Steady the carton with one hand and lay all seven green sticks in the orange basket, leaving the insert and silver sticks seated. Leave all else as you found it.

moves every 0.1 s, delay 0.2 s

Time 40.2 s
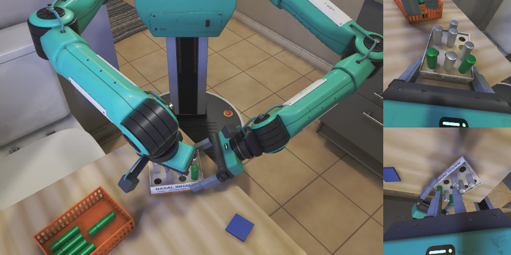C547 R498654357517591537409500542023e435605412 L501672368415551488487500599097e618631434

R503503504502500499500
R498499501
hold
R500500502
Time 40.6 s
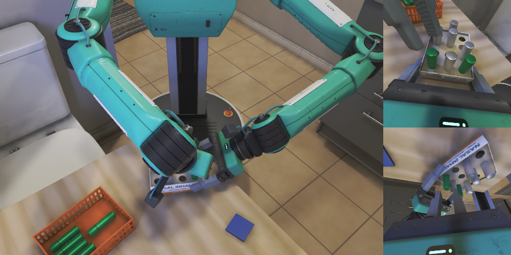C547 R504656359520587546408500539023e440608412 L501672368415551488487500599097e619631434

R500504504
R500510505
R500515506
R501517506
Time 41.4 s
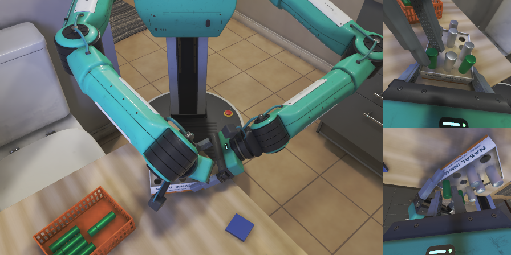C547 R505664362520587546408500539023e438611412 L501672368415551488487500599097e619631434

R499499501500500500490
hold
hold
hold
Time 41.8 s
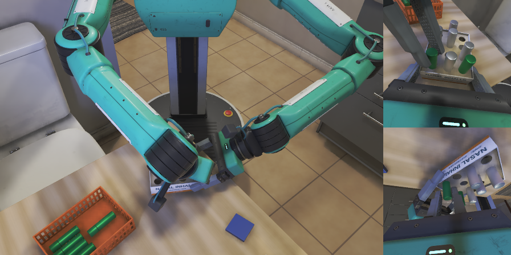C547 R505664361520587546408500539017e438612412 L501672368415551488487500599097e619631434

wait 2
R499489502
R499476502
R497462501499500500500
R492457499497501501500
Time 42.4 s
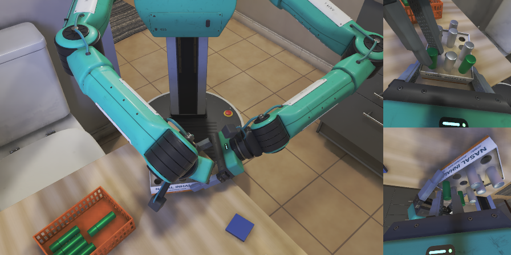C547 R505662362520587546408500539017e438609412 L501672368415551488487500599097e619631434

R474466494486505506500
R454479488476509512500e445466506
R443490484471510515500e441467511
R443498482470510517500e451473513
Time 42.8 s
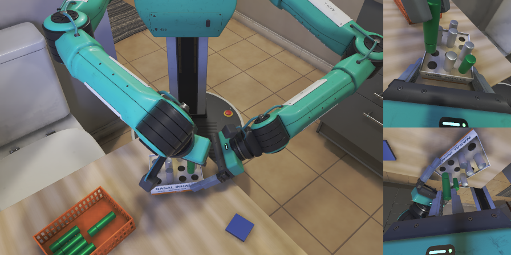C547 R498647359516593532410500544017e424597413 L501672368415551488487500599097e618631434

R444504480471510518500e462477513
R444507478472511519500
R444512476472511520500
R446516475474510521500
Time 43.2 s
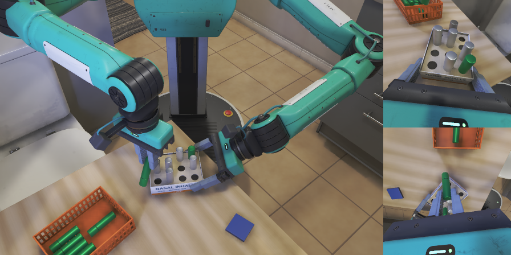C547 R471647350489598485419500558017e405586419 L501672368415551488487500599097e619631434

R455519479479508517500
R468519484485506513500
R482512492492503507500
hold
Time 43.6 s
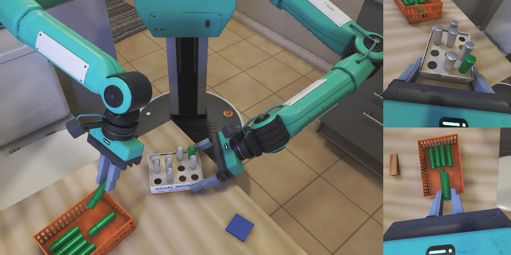C547 R453654341465585460426501567017e401585421 L501672368415551488487500599097e619631434

R499499501
hold
hold
hold
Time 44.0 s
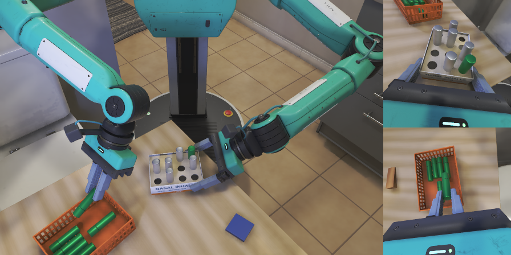C547 R450656340461582457427501568017e401586421 L501672368415551488487500599097e619631434

hold
R501499500
hold
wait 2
R499511501
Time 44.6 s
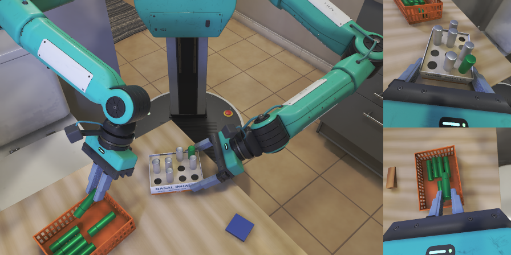C547 R450656340461582457427501568017e402586420 L501672368415551488487500599097e619631434

R499523501
R499531500
R499529500
R500520501
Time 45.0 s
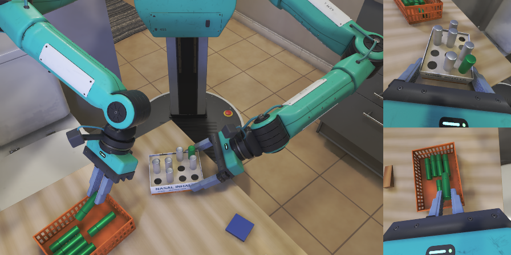C547 R450664340461582457427501568017e402590419 L501672368415551488487500599097e619631434

R500509501500500500510
R500502501500500500505
hold
hold
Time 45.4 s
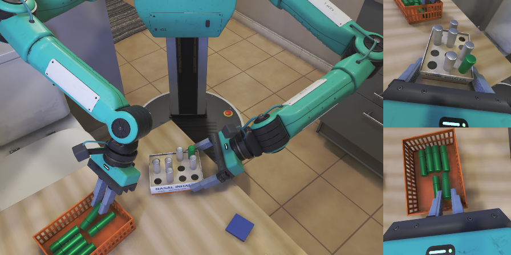C547 R450670339461582458427501568026e403593418 L501672368415551488487500599097e619631434

hold
hold
R508484507503500497500
R519469514508499493500e502485502
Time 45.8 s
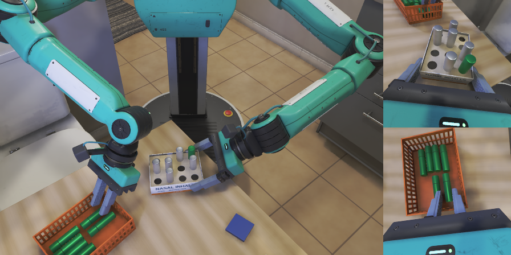C547 R450670340461582458427501568022e403593418 L501672368415551488487500599097e619631434

R536464526515498487500
R552470537520497482500
R562478544523497480500
R566484547524497479500
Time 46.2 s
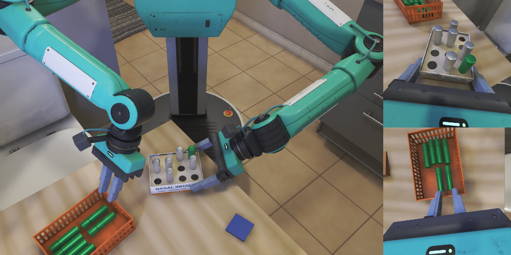C547 R461659347474592470426500567022e403588419 L501672368415551488487500599097e619631434

R567492548525497479500
R564498546524497480500
R553507538520497484500
R539512528514498489500
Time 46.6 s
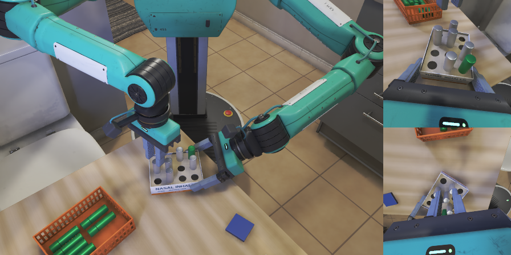C547 R489654366503600503423501564022e410594416 L501672368415551488487500599097e618631434

R521509516
R506503506502500498500
R500500502
hold
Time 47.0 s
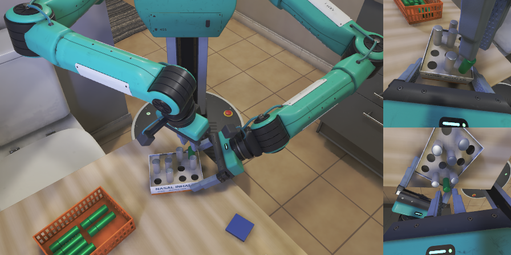C547 R503657376515597519421500562022e414600414 L501672368415551488487500599097e618631434

R500500501
R500505501
R501511502500499500500
R501517503
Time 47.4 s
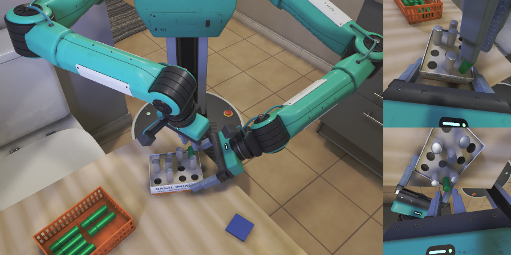C547 R503658376516597520422500562022e414601414 L501672368415551488487500599097e618631434

R501518503
R501514503
R500507502
R500502501
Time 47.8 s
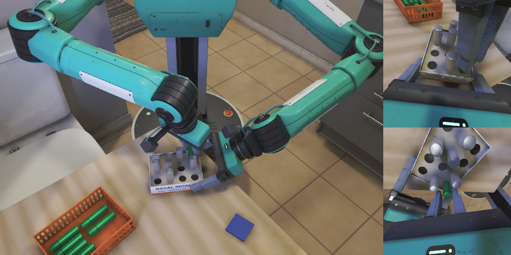C547 R503665377516597520421500561022e415604414 L501672368415551488487500599097e619631434

hold
R500499501500500500491
hold
hold
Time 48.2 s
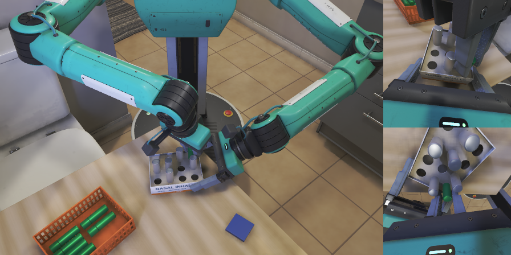C547 R504666377516597520421500561022e415605414 L501672368415551488487500599097e618631434

hold
R499499501500500500495
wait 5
R499499501
hold
hold
R499490501
R499480501
R499471501
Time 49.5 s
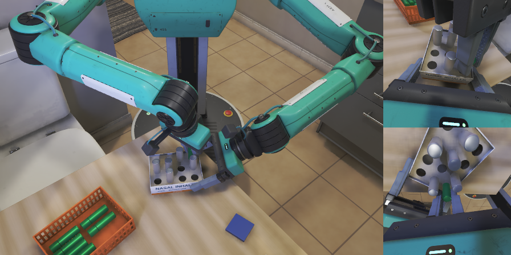C547 R504666377516597520421500561017e415604414 L501672368415551488487500599097e619631434

R499467501
R499459501
R495454497499500501500e503473503
R478462480490501508500e500469505
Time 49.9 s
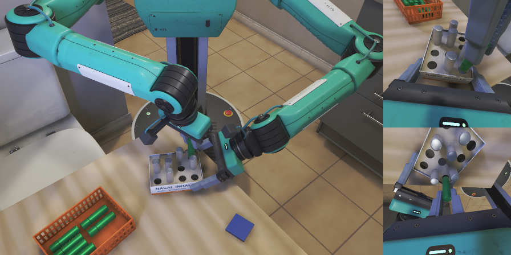C547 R503653377516597520421500561017e414597415 L501672368415551488487500599096e619631434

R459477462481503515500e496469507
R448491452477503519500
R446499448475503520500
R446507447475503521500
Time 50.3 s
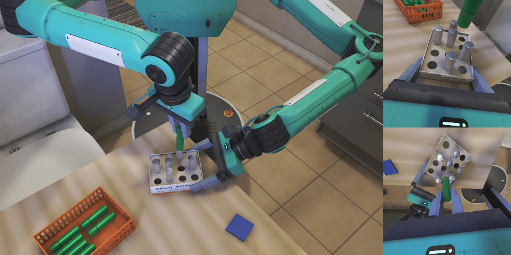C547 R489640363498600498423500564017e413584417 L501672368415551488487500599097e618631434

R447512448476503520500
R450520450477503520500
R454525455479503518500
R467529467483502514500
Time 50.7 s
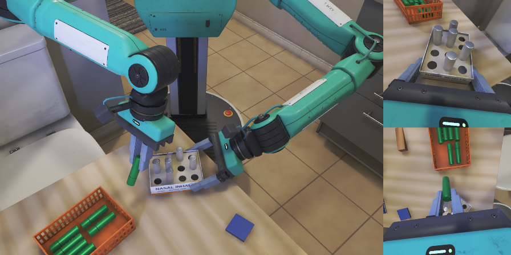C547 R467645341470589466426500567017e412582418 L501672368415551488487500599097e619631434

R480528481489501510500
R491518492494500505500
R497507498
hold
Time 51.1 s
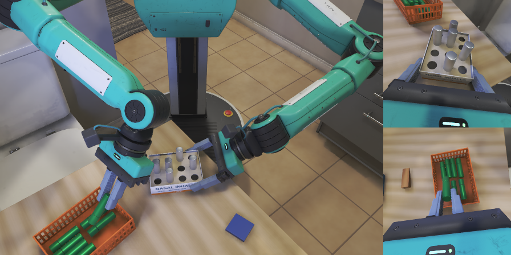C547 R458655332456577453427500568017e413586417 L501672368415551488487500599097e619631434

hold
hold
hold
R500511501
R500523500
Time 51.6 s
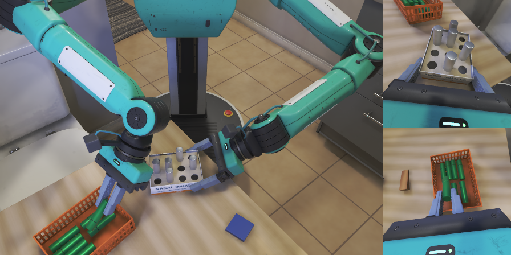C547 R457655331456576452427501568017e413587417 L501672368415551488487500599097e619631434

R500531500
R500529500e508516495
R500520501
R500508501500500500510 L500500500500500500513
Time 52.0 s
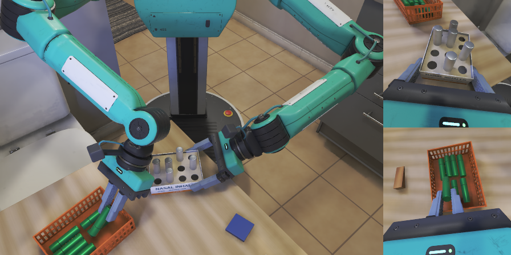C547 R457665331456576453427500568017e415593415 L501672368415551488487500599097e619631434

R499502501500500500505
hold
L499498501
hold
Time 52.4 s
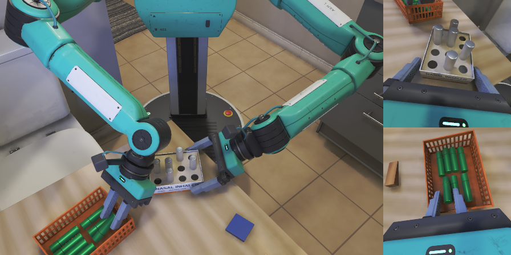C547 R457670331456576453427500568022e415594415 L501673368415551489487500599110e618632434

hold
hold
R500482502 L511495503
R501464503 L523490504
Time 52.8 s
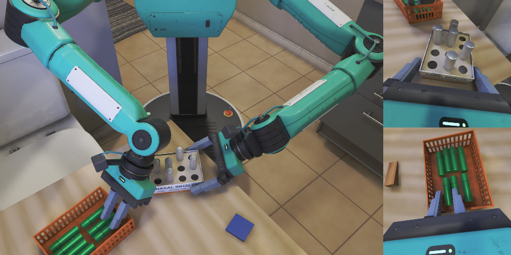C547 R457669331456576453427500568022e415594415 L501672368415551488487500599110e618631434

R505446507 L532483506
R508440511 L535478506
R509446512 L535474506
R508460511 L532472505e519484515
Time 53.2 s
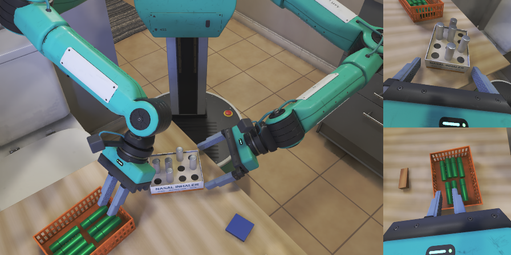C547 R459650333456576452427501568022e413583417 L513666370415551488486500599110e627629440

R505479507 L526474504e515485512
R501492503 L519477503e510491509
L510487502
hold
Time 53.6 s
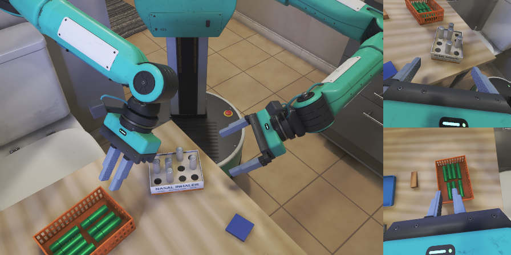C547 R462639336456576453427500568022e413578419 L526655372415551488486500599110e634623447

hold
hold
hold
hold
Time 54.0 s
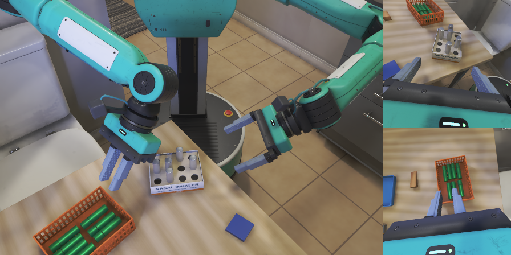C547 R462639336456576453427500568022e414578419 L526655372415551488487500599110e635623447

hold
hold
hold
hold
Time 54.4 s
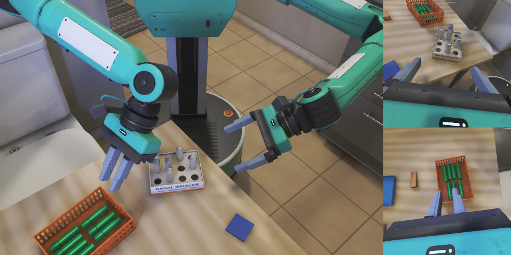C547 R462639336456576453427500568022e414578419 L526655372415551488487500599110e635623447

hold
hold
hold
hold
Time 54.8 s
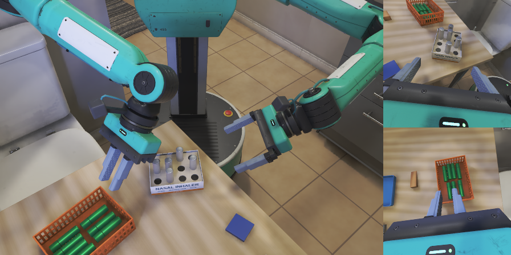C547 R462639336456576453427500568022e414578419 L526655372415551488487500599110e635623447

done
